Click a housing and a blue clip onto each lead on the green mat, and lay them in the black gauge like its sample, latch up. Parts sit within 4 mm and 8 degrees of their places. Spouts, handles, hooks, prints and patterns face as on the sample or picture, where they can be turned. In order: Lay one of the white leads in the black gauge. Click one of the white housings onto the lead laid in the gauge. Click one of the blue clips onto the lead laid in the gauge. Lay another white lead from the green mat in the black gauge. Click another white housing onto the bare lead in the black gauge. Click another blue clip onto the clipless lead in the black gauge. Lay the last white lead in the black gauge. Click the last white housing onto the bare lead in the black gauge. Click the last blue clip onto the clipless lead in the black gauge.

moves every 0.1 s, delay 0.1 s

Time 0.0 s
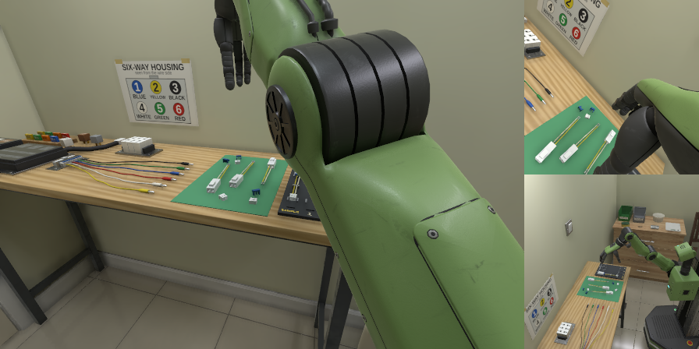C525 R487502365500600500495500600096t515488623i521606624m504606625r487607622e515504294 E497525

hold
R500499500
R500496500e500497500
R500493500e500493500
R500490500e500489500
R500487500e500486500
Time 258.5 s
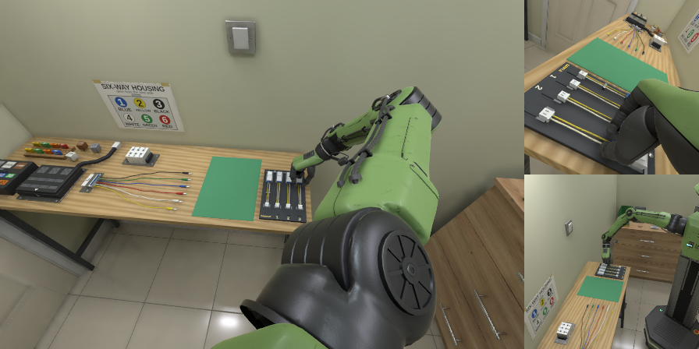C548 R535655381495598483401496510004t515532624i516560625m506544574r490540566e567558341 E445548

R499491500e499491501
R500483500e499483501
R500477499e499478500
R500477498e500477500
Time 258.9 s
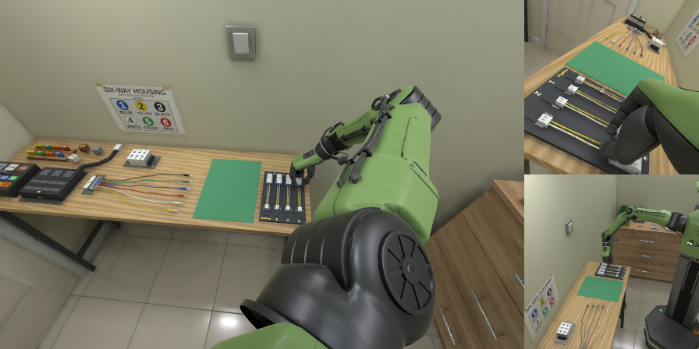C548 R535655382495598483401496510004t515532624i516560625m506544574r490540566e567558341 E445548

R500482499e500481500
R500490499e500489500
hold
hold
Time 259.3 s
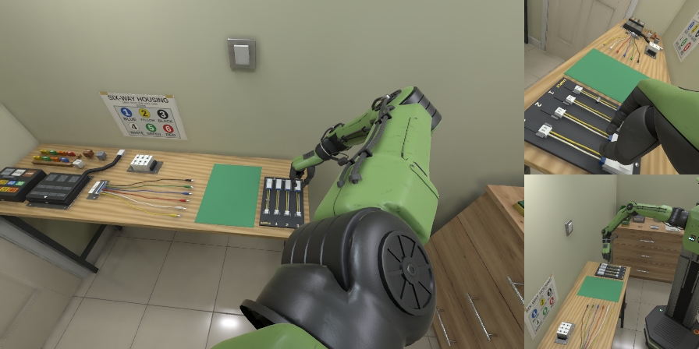C548 R535655381495598483401496510004t515532624i516560625m506544574r490540566e567558341 E445548

hold
R500503500e499504500
R500510500e499511500
R500519500e500518500
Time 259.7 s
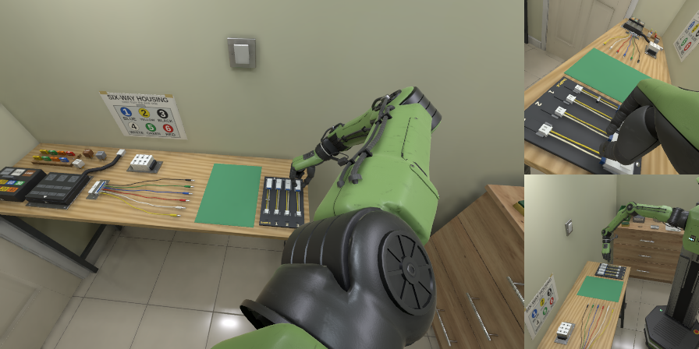C548 R535655381495598483401496510004t515532624i516560625m506544574r490540566e567557341 E445548

R500523501e500522500
R500523501e499523501
R500517501e499518501
R499508500
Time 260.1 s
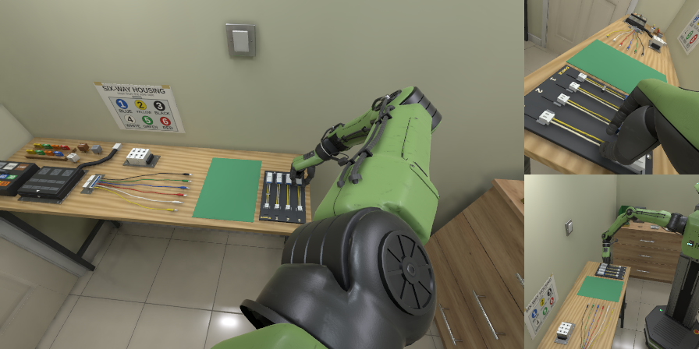C548 R535655381495598483401496510004t515532624i516560625m506544574r490540566e567558341 E445548

hold
hold
hold
hold
R501501500
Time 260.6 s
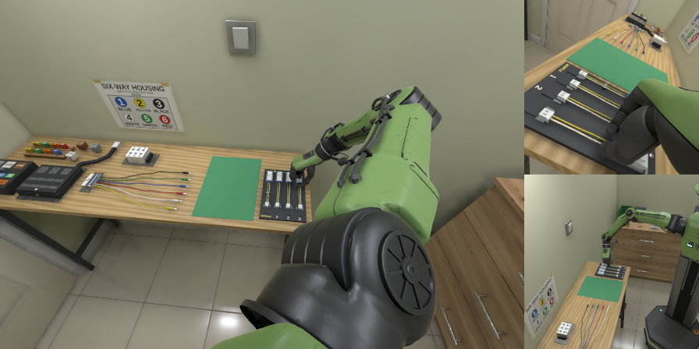C548 R535655381495598483401496510004t515532624i516560625m506544574r490540566e567558341 E445548

hold
R500501500
R500502500501500499500
hold
